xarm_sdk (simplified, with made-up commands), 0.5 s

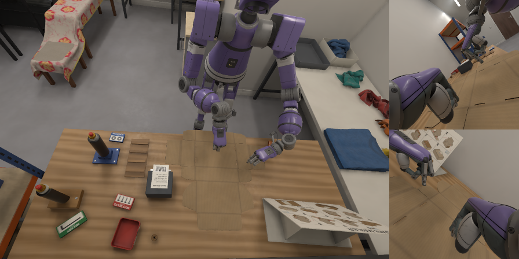R 468 -21 87, 0 0 -100, 98 21 0, 0, tips 21 44 81, 17 48 124, 6 44 74, -10 41 67. L 526 153 74, 26 -42 -87, -46 74 -50, 0, tips 21 -44 81, 18 -47 124, 6 -43 74, -10 -41 66. Base. Camera 922 -210 937, -54 5 -84, -9 99 12
right.set_servo_cartesian([467.5, -20.9, 86.9, -180.0, 0.0, 101.9])
right.set_gripper_position(0)
right.move_thumb(21.0, 43.8, 80.5)
right.move_index(17.2, 47.6, 124.4)
right.move_middle(6.1, 43.9, 74.2)
right.move_ring(-9.8, 40.5, 66.5)
left.set_servo_cartesian([526.3, 152.6, 74.2, -150.0, 0.0, -148.2])
left.set_gripper_position(0)
left.move_thumb(21.3, -44.1, 80.6)
left.move_index(17.7, -47.4, 124.5)
left.move_middle(5.9, -43.4, 74.1)
left.move_ring(-10.4, -40.5, 66.3)
base.move(0.0, 0.0, 0.0)

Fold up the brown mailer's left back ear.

right.set_servo_cartesian([467.6, -20.8, 86.6, -179.9, 0.0, 101.9])
right.set_gripper_position(795)
right.move_thumb(15.8, -8.4, 123.9)
right.move_index(19.7, 100.9, 125.7)
right.move_middle(3.7, 98.6, 125.6)
right.move_ring(-12.4, 98.0, 122.8)
left.set_servo_cartesian([526.2, 152.6, 74.1, -150.1, 0.0, -148.2])
left.move_thumb(21.3, -44.2, 80.7)
left.move_index(17.4, -47.6, 124.1)
left.move_middle(6.1, -43.5, 74.5)
left.move_ring(-10.4, -40.5, 66.2)
base.move(-0.2, -0.2, 0.0)
